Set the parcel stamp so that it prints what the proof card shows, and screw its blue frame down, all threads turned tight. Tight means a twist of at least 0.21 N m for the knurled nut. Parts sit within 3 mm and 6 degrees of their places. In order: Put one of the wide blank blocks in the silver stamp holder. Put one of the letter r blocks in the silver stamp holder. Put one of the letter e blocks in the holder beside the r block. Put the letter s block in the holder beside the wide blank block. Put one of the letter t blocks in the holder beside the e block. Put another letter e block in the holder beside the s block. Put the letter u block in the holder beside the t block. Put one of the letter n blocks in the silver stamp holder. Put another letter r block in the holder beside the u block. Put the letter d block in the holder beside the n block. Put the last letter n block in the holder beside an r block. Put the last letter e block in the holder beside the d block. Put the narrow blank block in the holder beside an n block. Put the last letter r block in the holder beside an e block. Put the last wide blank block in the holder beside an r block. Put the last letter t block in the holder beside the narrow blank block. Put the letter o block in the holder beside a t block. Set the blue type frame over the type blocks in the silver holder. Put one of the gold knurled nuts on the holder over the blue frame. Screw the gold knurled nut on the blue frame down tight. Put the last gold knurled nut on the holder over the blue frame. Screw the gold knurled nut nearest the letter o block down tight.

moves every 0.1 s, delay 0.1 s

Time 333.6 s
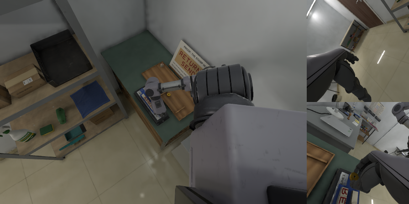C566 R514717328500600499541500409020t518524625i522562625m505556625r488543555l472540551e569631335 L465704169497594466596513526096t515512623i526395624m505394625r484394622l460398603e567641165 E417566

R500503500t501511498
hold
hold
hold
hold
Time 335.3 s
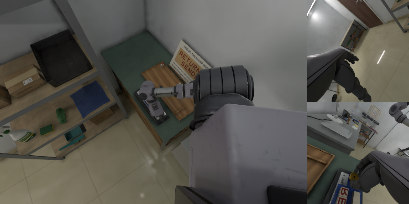C566 R513721327512599498542493409020t518524625i522562626m505556625r488543555l472540551e561639328 L465704169497594466596512526096t515512623i526395624m505394625r484394622l460398603e567641165 E417566

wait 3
Rt500506499i500497499m500498499
Rt500501500i500499500m500499500
Rt500499500i500501500m500501500
Ri500501500
Rt500499500i500501500m500501500
Rt500499500i500501500m500502500
Rt500495500i500505500m500506500r500500501
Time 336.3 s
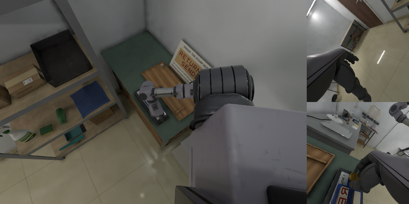C566 R513721327512599498542494409024t518522625i522564626m505557626r488543555l472540551e561639328 L465704169497594466596512526096t515512623i526395624m505394625r484394622l460398603e567641165 E417566

Rt498495499i501508499m500511499r500498505l500499504
Rt498498499i501506499m500511499r500497506
Rt497501499m500508500r500497507l500499505
Rt498503500r500499506l500499504
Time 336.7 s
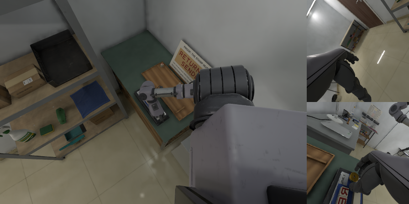C566 R513721327512599498542494409037t516519624i523571625m505569625r489540561l473539555e561639328 L465704169497594466596512526096t515512623i526395624m505394625r484394622l460398603e567641165 E417566

Rt499504500l500499504
R502500502499500503500t500505500i500499500m500499500r500501503l500499503
R504500504498500508500t500505499i500498500m500498499r500501501
R505498505498497509500t500501500i500499500m500499500r500500501
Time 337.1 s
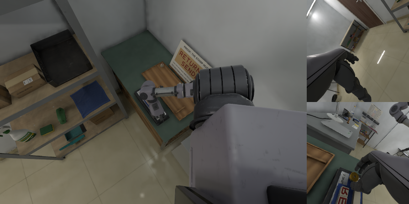C566 R513721327508600497542494409033t515523624i523570625m505570625r489540566l473538559e562638329 L465704168497594466596512526096t515512623i526395624m505394625r484394622l460398603e567641165 E417566

R503497503499490505500t500503500m500499500
R500498500500481501500t500507499i500497500m500497500r500500498l500500499
R498499499500474500500t499500500i500501500m500501500r500500499l500500501
R499500499500472500500t500501500i500498500m500498500r500500501
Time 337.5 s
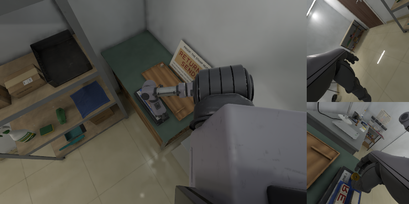C566 R514720328502600497560496420026t515527624i522568625m505568625r489540565l473538559e564637329 L465704169497594466596512526096t515512623i526395624m505394625r484394622l460398603e567641165 E417566

R500502500500477499500t500498500i500496500m500496500r500500501l500500501
R500502500500485499500i500496500m500496500
R500502500t500499500i500496500m500496500
R500501500501505500500i500496500m500496500
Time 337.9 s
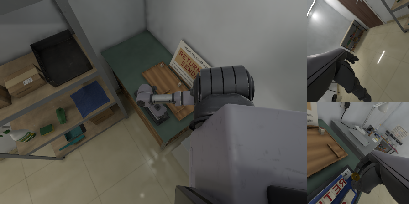C566 R514721328503600497580495440025t515525624i522565625m505565625r489540566l473538560e560643320 L465704169497594466596513526096t515512623i526395624m505394625r484394622l460398603e567641165 E417566

R500500500501519500500t500499500i500501500m500498500
R501500501500535500500t500504499i500498499l500500499
R501500500500550500500t501510498i500496498m500497498r500500497l500500497
R501500500500558500500t501514497i499493498m500495497
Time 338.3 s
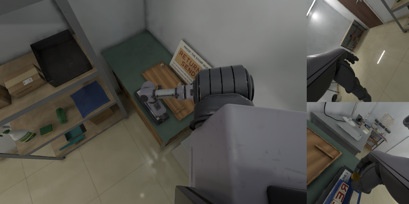C566 R514721328502600497553496415024t515525624i522564625m505563625r489540566l473538559e563639327 L465704168497594466596512526096t515512623i526395624m505394625r484394622l460398603e567641165 E417566

R501499499499559501500m500494497r500500497
R500499499499561501500m500493498r500500497l500500498
R501499499499562501500t502512497l500500498
R501499498499557501500r500500497l500500498
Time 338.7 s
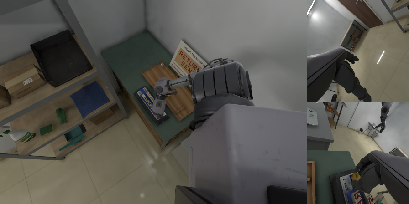C566 R514721328500600497467497406021t514527624i522563625m505563625r489540562l473538556e576622341 L465704169497594467596512526096t515512623i526395624m505394625r484394622l460398603e567641165 E417566

R501500499500551501500m500493497r500500497l500500498
R500500499500548501500
R500499498500541501500r500501497l500501498
R500499498500535501500
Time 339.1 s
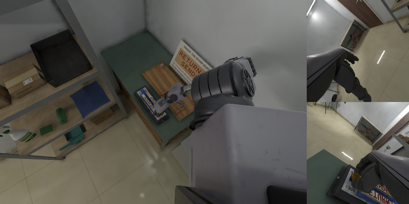C566 R513721328497600498412497452021t514527624i522563625m505563625r489540559l473538554e589615337 L465704169497594466596512526096t515512623i526395624m505394625r484394622l460398603e567641165 E417566

R500499499501530501500
R500499499501529501500t503512497r500501499l500501498
R500499499500527501500
R500499499500523501500
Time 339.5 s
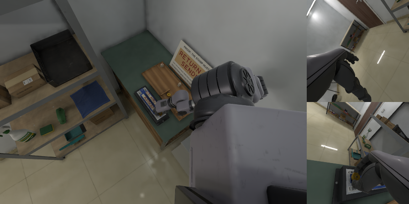C566 R513721328496600500400496495021t514527624i522563625m505563625r488542556l473539552e598620319 L465704169497594466596512526096t515512623i526395624m505394625r484394622l460398603e567641165 E417566

R500499499501520500500
R499499498501520500500
R499500498500520501500
R499500498500522501500
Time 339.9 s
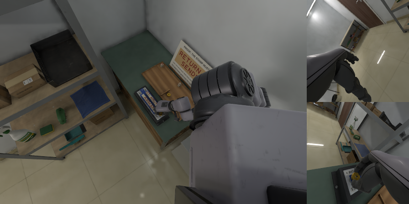C566 R513721328496600501404496529021t515527624i522564625m505563625r488542556l472539551e599624307 L465704169497594466596512526096t515512623i526395624m505394625r484394622l460398603e567641165 E417566

R499499498500534500500
R498499498500550500500
R498499499500558501500
R498499499501559501500
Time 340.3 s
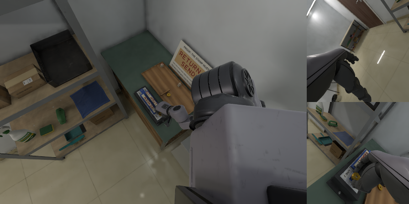C566 R513721328497600503433496574021t515528624i522564625m505564625r488542556l472539551e598628297 L465704169497594466596512526096t515512623i526395624m505394625r484394622l460398603e567641165 E417566

R499499500501561500500
R498499500500561499500
R499499500500552499500
R499499500500540499500
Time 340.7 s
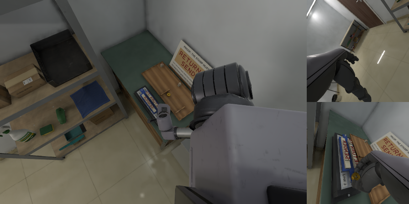C566 R513721328500600504514496599021t515528624i522564625m505563625r488542556l472539551e583640281 L465704169497594466596513526096t515512623i526395624m505394625r484394622l460398603e567641165 E417566

R499499500500523499500
R499499499500509499500
hold
hold
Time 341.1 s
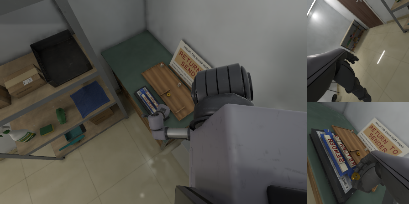C566 R513721328502600504541496591021t515528624i522564625m505563625r488542556l472539551e574644281 L466704169497594466596512526096t515512623i526395624m505394625r484394622l460398603e567641165 E417566

Rt502510498m500494498r500501500l500501500
R500499499500498500500t501504499i500498499m500497499
R500498499500487500500t500499500i500501500m500501500r500499500l500499500
R500497499500473500500r500499500l500499500
R500495499500458500500t499499500
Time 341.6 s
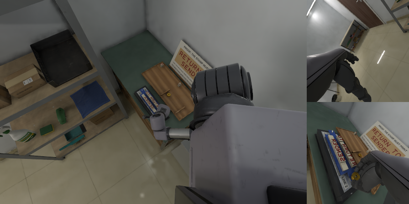C566 R513721328502600504529496596024t516527624i522566625m505565626r488542556l472539551e576643280 L465704169497594466596512526096t515512623i526395624m505394625r484394622l460398603e567641165 E417566

R500495499500446500500t500499500i500501500m500501500
R502496499500440501500t500497500i500502500m500502500
R502497500500439501500t500498500i500503500m500504500r500499504l500499503
R501498500500441501500i500503500m500504500r500499505l500499505
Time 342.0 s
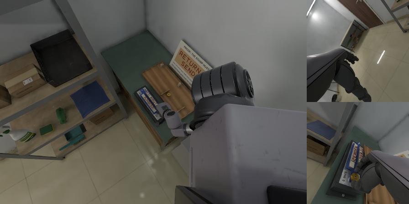C566 R513719328499600504452496588027t515525624i522567625m505566625r488542556l472539551e592633286 L466704169497594466596512526096t515512623i526395624m505394625r484394622l460398603e567641165 E417566

R501500499499442501500r500499505l500499506
R502500500499455500500r500499506l500499505
R501500501499469500500t500500501
R499499500499476500500r500500504l500500502
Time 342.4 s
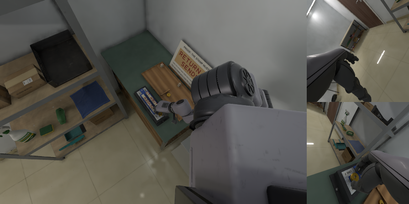C566 R513719328497600502406496533030t515524624i522569625m505570625r489540563l473538558e600623306 L466704169497594466596512526096t515512623i526395624m505394625r484394622l460398603e567641165 E417566

R501500501500478500500
R501500501500478500500
R501501500500476500500
R500500500500473500500
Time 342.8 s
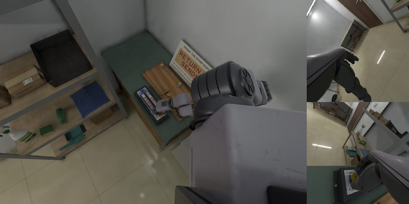C566 R513719328496600500400496500030t515524625i522569625m505570625r489540566l473538559e600620314 L465704169497594466596512526096t515512623i526395624m505394625r484394622l460398603e567641165 E417566

R501500500500471500500
R501500500500470499500
R500500500500467499500
R500500501499461499500
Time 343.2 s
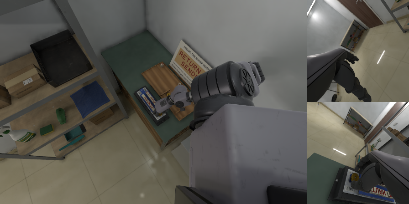C566 R514719327496600499412496452030t515524625i522569625m505570625r489540566l473538559e592614336 L466704168497594466596512526096t515512623i526395624m505394625r484394622l460398603e567641165 E417566

R500499502499456499500
R500499501499450499500
R500500500499444499500
R500501501499440499500
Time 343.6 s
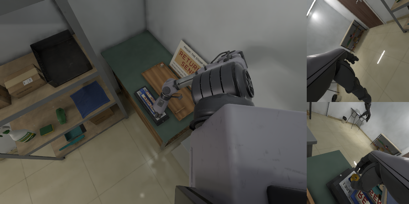C566 R514719327498600497456496410030t515524625i522569625m505570625r489540566l473538559e582614344 L465704169497594466596512526096t515512623i526395624m505394625r484394622l460398603e567641165 E417566

R500502502500439499500
R500504502501440499500
R499505502501440498500t500502500m500499500
R499504501501450498500t500506500i500497500m500495500
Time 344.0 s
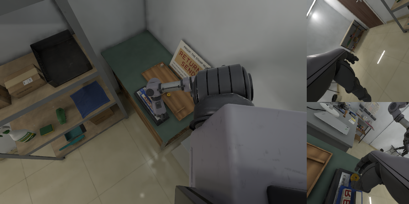C566 R514720328500600496544496410030t515525625i522569625m505570625r489540566l473538559e569631336 L465704169497594466596513526096t515512623i526395624m505394625r484394622l460398603e567641165 E417566

R499503500501462498500i500496500
R501502501502478498500t500501500m500495500
R501502499i500496500m500495500
R501502499501509499500i500496500m500499500
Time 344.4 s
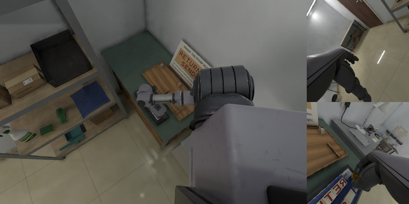C566 R513721328503600497580496440024t516526625i522566625m505565626r489540566l473538559e560643320 L465704169497594466596513526096t515512623i526395624m505394625r484394622l460398603e567641165 E417566

R501501500501524499500i500496500
R502500501500540499500t500506499i500500499m500498499
R502500500500552500500t501511497i500498499m500494498r500500499l500500499
R502500500500559500500t502517496i500496499m500492498r500500497l500500497
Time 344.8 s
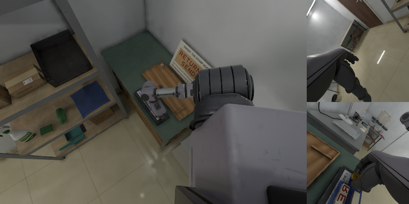C566 R514721328502600497548496412024t515525625i522564625m505564626r489540566l473538559e564638328 L465704169497594466596512526096t515512623i526395624m505394625r484394622l460398603e567641165 E417566

R502500499499561500500t502517495i500494498m500492497
R501499499499562501500r500500497
R501500498500560501500t503516496r500500497l500500498
R501500498500556501500l500500498
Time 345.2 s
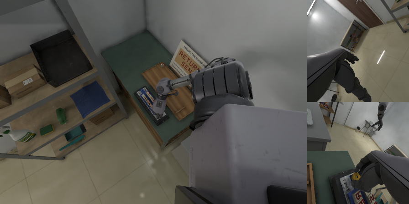C566 R514722328499600497451496413021t514527624i522563624m505563626r489540562l473538556e580618342 L465704169497594467596512526096t515512623i526395624m505394625r484394622l460398603e567641165 E417566

R501500499500550501500r500500497l500500498
R501500499500546500500m500491497r500501497l500501498
R501499498500539501500
R501499498500532501500m500491496r500501497l500501498
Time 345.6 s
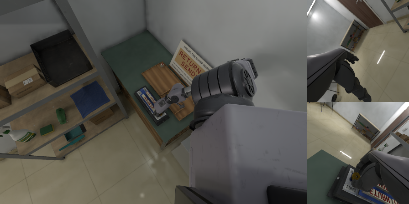C566 R514722328497600498408496461021t515528624i522564624m505564626r488541559l473539553e593616332 L465704169497594466596512526096t515512623i526395624m505394625r484394622l460398603e567641165 E417566

R501500499501530501500
R500500499501528500500
R500499498501525500500t503515496r500501499l500501499
R500499499501522501500
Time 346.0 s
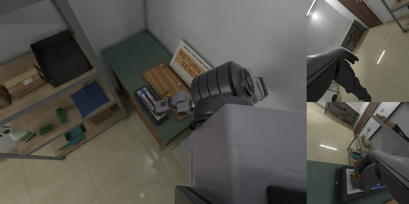C566 R513722328497600499400497496021t515528624i522564625m505564626r488542557l473539552e598620318 L465704169497594466596512526096t515512623i526395624m505394625r484394622l460398603e567641165 E417566

R500499499501520501500
R500499498500519500500
R499500498500519500500
R499500498500520501500
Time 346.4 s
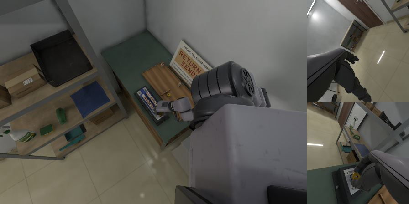C566 R513722328497600501403497526021t516529624i522564625m505564626r488542556l472540551e599623308 L465704169497594466596512526096t515512623i526395624m505394625r484394622l460398603e567641165 E417566

R499499498500531501500
R499499499500547500500
R498500499501557500500
R498499499501561500500
